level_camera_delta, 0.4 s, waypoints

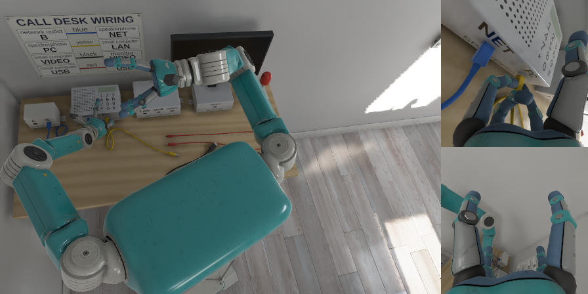R -137 566 411, -95 7 -30, -30 4 95, 126, tips 0 -73 123, 72 0 123, 0 72 123, -72 0 123. L -310 1158 655, 17 64 75, -22 -71 66, 63, tips 0 93 111, 2 0 117, 0 17 79, -20 0 126. Base. Camera 1196, 13 89 44, 99 -15 0

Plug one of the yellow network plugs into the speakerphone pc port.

R500500501500500500500 L498498503501499500499t500500500i512500502m500500500r494500498 B500500500
